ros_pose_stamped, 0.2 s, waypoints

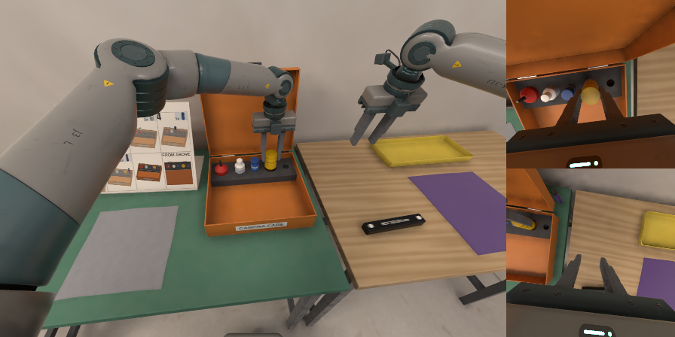R 628 -328 209, 20 2 -98, 10 -99 0, 47. L 688 -66 92, 0 0 -100, 11 -99 0, 42. Base. Head 0 44. Camera 139 -2 561, 72 0 -69, 0 -100 0
right_pose: {position: {x: 0.6276, y: -0.3281, z: 0.2089}, orientation: {x: -0.994, y: -0.050, z: -0.099, w: 0.004}}
right_gripper: {position: 0.0466}
left_pose: {position: {x: 0.6878, y: -0.0658, z: 0.0925}, orientation: {x: 0.999, y: 0.054, z: -0.002, w: 0.001}}
left_gripper: {position: 0.0419}
base: {forward: 0.0000, left: 0.0000, turn_left: 0.000}
head: {pan: -0.001, tilt: 0.760}

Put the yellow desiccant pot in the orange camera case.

right_pose: {position: {x: 0.6274, y: -0.3277, z: 0.2089}, orientation: {x: -0.994, y: -0.052, z: -0.101, w: 0.005}}
right_gripper: {position: 0.0457}
left_pose: {position: {x: 0.6890, y: -0.0666, z: 0.0592}, orientation: {x: 0.999, y: 0.051, z: 0.001, w: -0.001}}
left_gripper: {position: 0.0349}
base: {forward: 0.0007, left: 0.0002, turn_left: 0.000}
head: {pan: -0.003, tilt: 0.758}
